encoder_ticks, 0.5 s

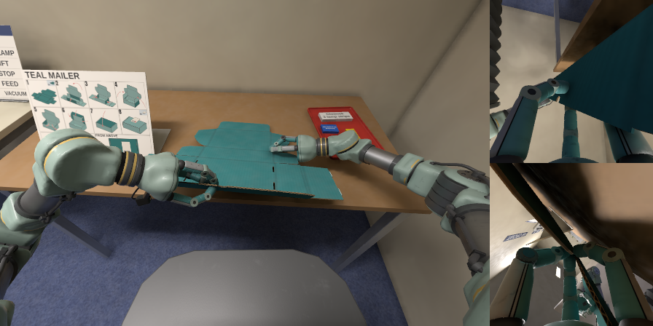R joints 66 40 -84 70 -37 52 -33, 611 -99 854, 21 93 -30, -96 14 -24, 1, tips 0 -9 141, 9 5 142, -5 0 139. L joints 44 45 -30 143 -126 89 96, 376 72 977, 24 -76 -60, 77 53 -35, 0, tips 0 5 145, 10 -6 144, -4 -4 146. Torso joints 305. Base. Head -1 47. Camera 105 -1 1339, 68 -1 -73, -1 -100 0
2795,2504,1091,2842,1628,2635,1669,1,0,-9,141,9,5,142,-5,0,139,2543,2558,1705,3670,616,3066,3137,0,0,5,145,10,-6,144,-4,-4,146,305,0,0,2048,2042,2583

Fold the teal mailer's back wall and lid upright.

2796,2502,1090,2837,1627,2638,1670,11,0,6,131,-16,-9,122,13,-8,124,2544,2558,1704,3669,616,3066,3136,33,0,-21,127,-19,11,119,28,16,114,305,0,0,2048,2042,2583
